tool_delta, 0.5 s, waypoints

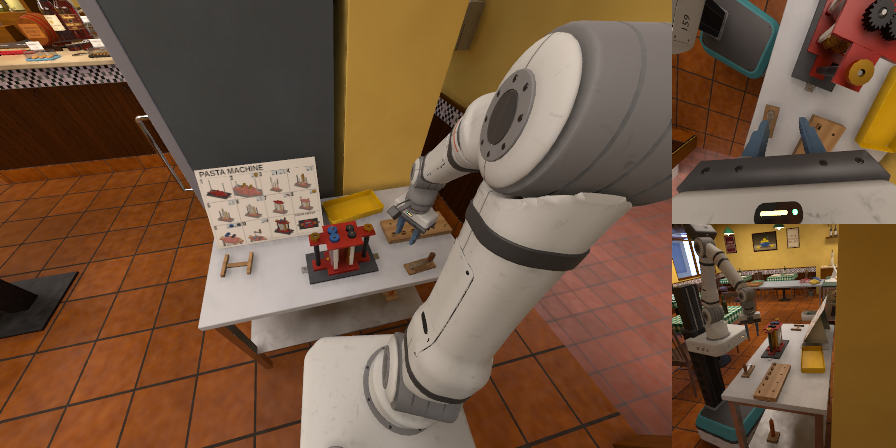R 211 529 425, 0 100 0, -61 0 79, 42. Base. Camera 721, 0 75 66, 100 0 0

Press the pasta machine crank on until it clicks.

R456460569500500545500 B500500500
